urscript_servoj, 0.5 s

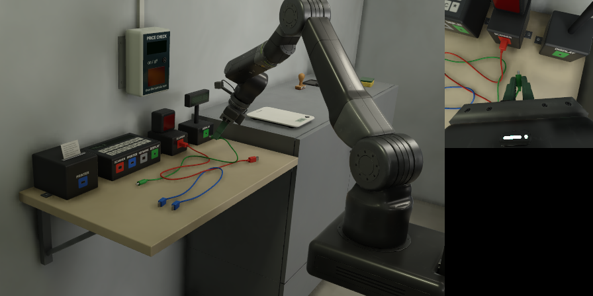R joints 26 56 60 29 47 -64, 692 -285 72, 46 17 -87, 35 -94 0, 12. Torso joints 438. Camera -220 1129 616, 50 -80 -33, -84 -55 5
servoj([0.4565, 0.9798, 1.0448, 0.5100, 0.8185, -1.1111])
rq_move(228)
set_torso([0.438])

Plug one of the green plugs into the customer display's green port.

servoj([0.4915, 1.0987, 0.8865, 0.3787, 0.7452, -0.7681])
rq_move(255)
